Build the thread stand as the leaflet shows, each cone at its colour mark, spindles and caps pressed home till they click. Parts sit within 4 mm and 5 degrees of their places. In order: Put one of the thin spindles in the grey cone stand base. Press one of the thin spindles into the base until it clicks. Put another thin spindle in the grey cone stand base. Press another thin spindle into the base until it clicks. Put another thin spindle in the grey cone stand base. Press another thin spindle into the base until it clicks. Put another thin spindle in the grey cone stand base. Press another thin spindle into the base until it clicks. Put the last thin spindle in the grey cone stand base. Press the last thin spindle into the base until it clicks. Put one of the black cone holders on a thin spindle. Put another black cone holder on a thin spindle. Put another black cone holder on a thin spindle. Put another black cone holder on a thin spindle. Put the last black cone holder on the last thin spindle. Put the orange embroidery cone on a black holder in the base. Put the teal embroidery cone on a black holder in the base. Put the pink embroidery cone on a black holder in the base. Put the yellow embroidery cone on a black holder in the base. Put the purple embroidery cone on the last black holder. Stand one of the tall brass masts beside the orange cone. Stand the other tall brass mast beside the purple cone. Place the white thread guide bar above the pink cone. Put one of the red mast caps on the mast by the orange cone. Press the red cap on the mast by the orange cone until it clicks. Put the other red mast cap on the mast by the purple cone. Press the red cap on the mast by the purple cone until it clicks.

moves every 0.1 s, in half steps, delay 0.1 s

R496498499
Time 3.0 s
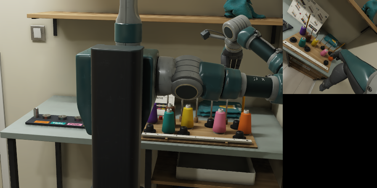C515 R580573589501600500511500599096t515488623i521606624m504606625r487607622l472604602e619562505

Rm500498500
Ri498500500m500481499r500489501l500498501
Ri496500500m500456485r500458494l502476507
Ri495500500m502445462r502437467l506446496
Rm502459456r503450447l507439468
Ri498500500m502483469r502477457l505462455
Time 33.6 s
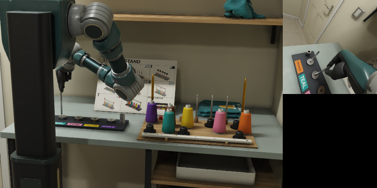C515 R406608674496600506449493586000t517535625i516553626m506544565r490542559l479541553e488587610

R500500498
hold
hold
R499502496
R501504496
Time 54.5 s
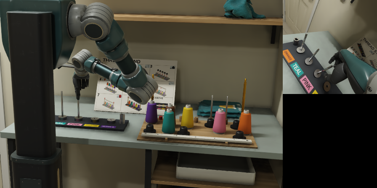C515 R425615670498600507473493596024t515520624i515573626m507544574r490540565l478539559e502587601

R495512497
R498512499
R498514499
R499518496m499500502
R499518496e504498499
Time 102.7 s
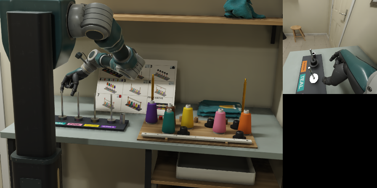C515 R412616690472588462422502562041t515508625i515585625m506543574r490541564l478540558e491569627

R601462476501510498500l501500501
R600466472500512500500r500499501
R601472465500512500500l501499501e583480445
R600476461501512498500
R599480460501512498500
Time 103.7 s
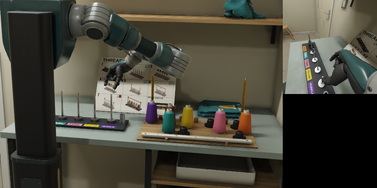C515 R467602673466590472438501578041t515508625i515585625m506544574r490540566l479539560e533559594

R599500458500512498500e543454430
R602502461500512500500
R604504462502510500500
R605506464501510498500
R603508465501510498500
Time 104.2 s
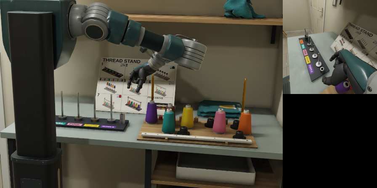C515 R495603662465591477446500584041t515508625i515585625m506544574r490540566l479539560e544548575

R601514465501508498500
R600518463501508498500
R600522461501508498500
R597528458501508498500
R593536457501508498500
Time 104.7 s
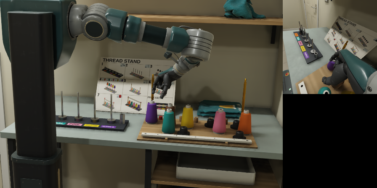C515 R523607652465592481453500588041t515508625i515585625m506544574r490540566l479539560e547538564

R586548457501506498500
R578556456501506498500
R561566463501506498500e495526503
R544572471501506498500e493538512
R524566482
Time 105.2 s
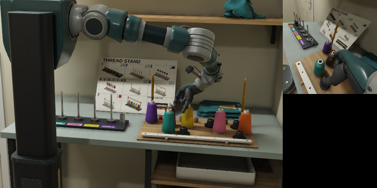C515 R545620641465592485459499591041t515508625i515585625m506544574r490540566l479539560e547539561

R512552489500502498500
R502532493
R497518497
R498506499
hold
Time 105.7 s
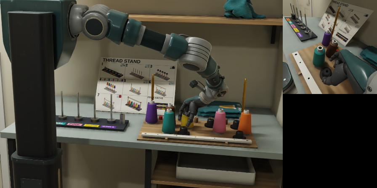C515 R549633639465593485460500592041t515508625i515585625m506544574r490540566l479539560e545547564

hold
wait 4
R497496497
hold
hold
hold
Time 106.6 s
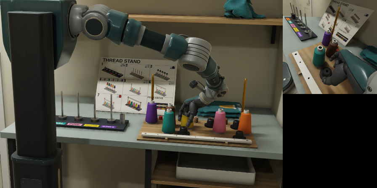C515 R549633639466593485460500592041t515508625i515585625m506544574r490540566l479539560e545546564

R500510498t500504500i500495500
R501522496
R503528495i500495500
R503526495t500503500i500495500
R500524498t500503500i500495500
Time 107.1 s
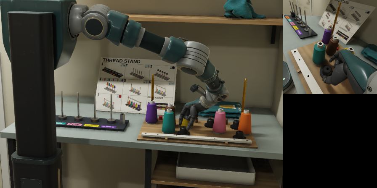C515 R550638638466593485460500592035t515512625i515580625m506544574r490540566l479539560e544550565

R498520499t500503500i500495500
Rt500504500i500495500
R499502496t500504500i500495500
Rt500504500i500495500
Rt500505500i500495500
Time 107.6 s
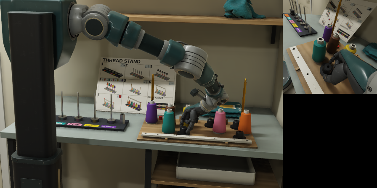C515 R550641638466593485460500592026t515517625i515572625m506544574r490540566l479539560e543554566

Rt500505500i500495500
Rt500505500i500495500
Rt500505500i500495500
Rt500503499i500498499
Rt500507498i501494498m500500499r500500499l500501498
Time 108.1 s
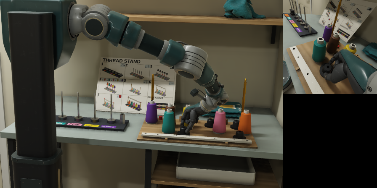C515 R550641638466593485460500592018t515522625i515567626m506544574r490540566l479539560e543554566

Rt500511497i501490497m500500497r500500497l500500497
Rt500512498i501489497l501500497
Rt501511498i501489497m500500497r500500497l501500497
Rm500500497r500500497
Rm500500497l500500498
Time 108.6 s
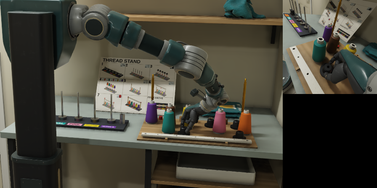C515 R550641638466593485460500592017t515523624i515566625m507544570r491540562l479539556e543554566

Rm500500497r500500497l500500498
R498496499
R498482499m500500497r499500497l500501498
R500462498500496500500
R503436495500490500500m500500497r500501498l500501498
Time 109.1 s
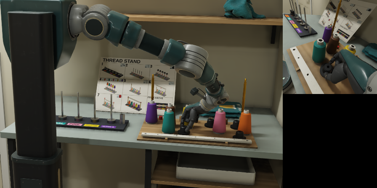C515 R550639638466593485460500592017t515523624i515566625m507544566r490540558l479540553e543553566

R505416495502486500500
R500404498502482500500
R486402503500480500500m500501499r499501499l500501499
R468408512500478500500
R449420520500476500500
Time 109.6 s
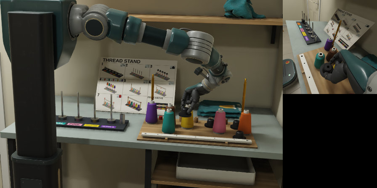C515 R550617639469593481447500585017t515523624i515566625m507544563r490541557l478541551e547540563

R429434530498474500500t500511498r500502499
R412446536498474500500e498504525
R400458537500476500500e495516532
R395466536500476500500e491526533
R393476534500478500500
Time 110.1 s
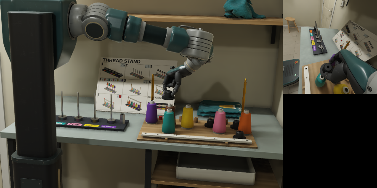C515 R532603647474593474430500572017t515523624i515566625m507545563r490543556l478541551e547538567

R393482532500480500500
R390486529500484500500
R389490527500484502500
R389494525500486502500
R389498525500486500500
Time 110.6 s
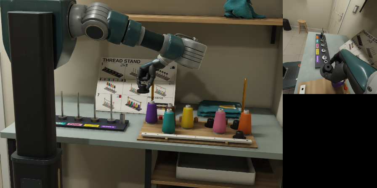C515 R500598656479593469418500557017t515523624i515566625m507545563r490543556l478541551e543548578

R388498523502488500500
R388500521502488500500e467528559
R388500521500488500500
R388498523500490500500
R388498523500490500500
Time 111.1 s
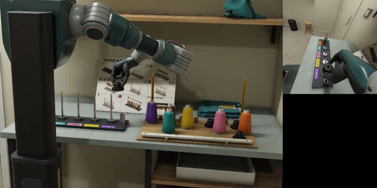C515 R471599663483593467412500547017t515523624i515566625m507545563r490543556l478541551e535557594

R388498523500490500500
R388496523502492501500
R390496522502492501500
R390496520500492500500
R388500521500492500500e429506564
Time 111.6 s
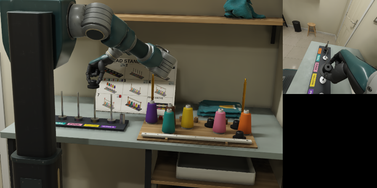C515 R442598670485593466408500539017t515523624i515566625m507545563r490543556l478541551e519563611

R387504519502490500500
R388506515502490500500
R398510510500490500500
R411514507500490500500
R435516505502490500500
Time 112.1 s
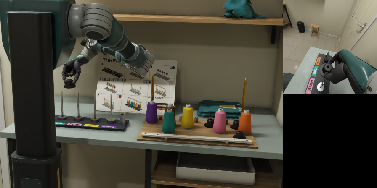C515 R414600675489593464405500531017t515523624i515566625m507545563r490543556l478541551e499565627

R457516502502490501500
R479510499
R493504498500498500500
hold
hold
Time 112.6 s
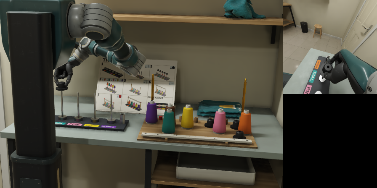C515 R406603676491593464403500525017t515523624i515566625m507545563r490543556l478541551e490566630

hold
hold
R497500497
hold
hold
R498500499
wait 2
R498502499
R497506497498500500500
R497508497496500501500
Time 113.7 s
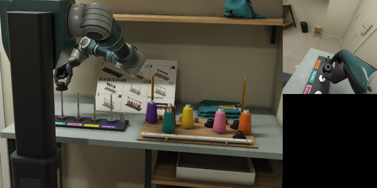C515 R406604676491593464403500525017t515523624i515566625m507545563r490543556l478541551e490566630

R498506499496500501500
R498506499
R497506497
R497506497
R498506499
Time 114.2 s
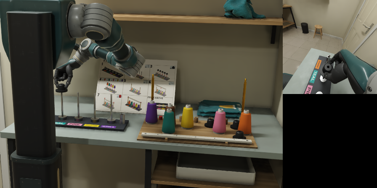C515 R406605676490592462403500525017t515523624i515566625m507545563r490543556l478541551e489567630

R498506499
R498508499
R498508499
hold
hold
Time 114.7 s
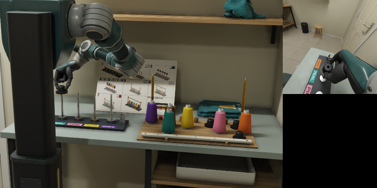C515 R406608676490592462403500525017t515523624i515566625m507545563r490543556l478541551e488568630

hold
R499518496
R500538498
R498558499
R496566501
R498574499
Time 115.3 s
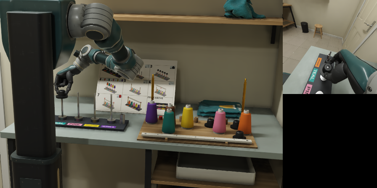C515 R406615676490592462403500525017t515523624i515566625m507545563r490543556l478541551e487571628

R498574499e480516493
R500568498
R500558500
R498542500
R498526500
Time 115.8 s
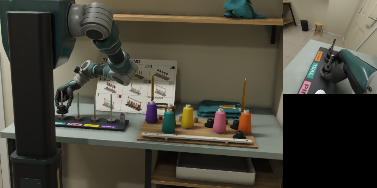C515 R406633676490592461403500525017t515523624i515566625m507545563r490543556l478541551e482575626

R498512499
hold
hold
Rt500508498i501492498
R498502500t500503500i501497500
Rt500499500i500501500
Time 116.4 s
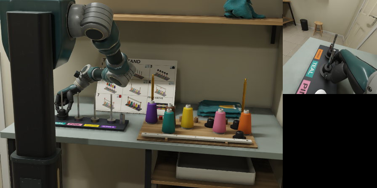C515 R406637676490592462403500525018t515523624i515566625m507545563r490543556l478541551e480576625

R500498498t500499500
R500496498t499499500i499502500
R500490500t500498500i500503500
R502478508500502500500t500495500i500507500m500500502r500499501l500499501
R508468515498504500500t499490500i500512500m500499505r500499502l501498503
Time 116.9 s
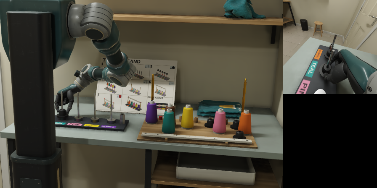C515 R407636676490592462403500525022t515520625i515569625m507545563r490543556l478541551e480576626

R517466527t499488500i500514500m500500506r500498506l501498505
R524466533500500500500t500492500m500500506r500499504
R522470532m499500506
R515480521502496500500r500500502l500500502
R506490509i500501500
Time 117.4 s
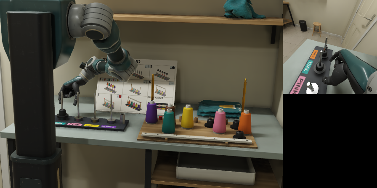C515 R412628683490592462403500526041t515509625i515584625m507544571r490541561l479539556e481572629

R500496502m500500501r500500502l500500502
Rr500500502l500500502
Rr500500502
Rr500500502l501500502 B500499500
Rr500500502 B501494500
B503483499
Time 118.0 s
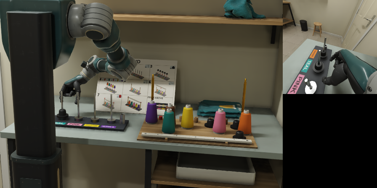C515 R413627685490592462403500525042t515508625i515585625m506544574r490541565l479539559e481570630

B507471498
B510461498
B511454498
B511450498
B512450497
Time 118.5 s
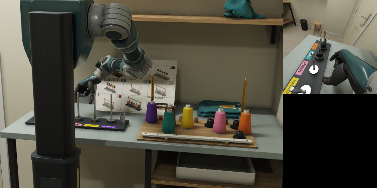C515 R432627687490592462403500525042t515508625i515585625m506544574r490541566l479539560e497570632

B511453497
B509459498
B507468499
B505480499
B502492500
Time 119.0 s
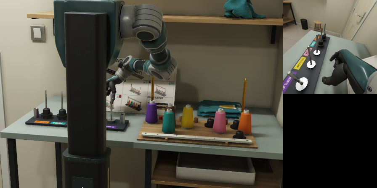C515 R456627690490592462403500526042t515508625i515585625m506544574r490541566l479539560e522570634

hold
R495498497
hold
hold
hold
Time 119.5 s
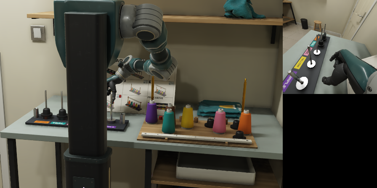C515 R456627690490592462403500526042t515508625i515585625m506544574r490541566l479539560e523570634

hold
hold
hold
R511488493502502500500
R528476487502504500500
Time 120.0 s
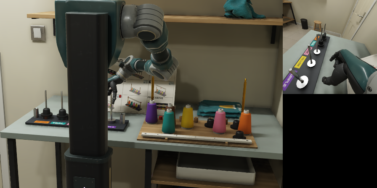C515 R457627690490592462403500526042t515508625i515585625m506544574r490541566l479539560e524570634

R546464477504504499500
R558454467506504499500
R569444461507506496500
R573440454507506496500
R576442449506506499500
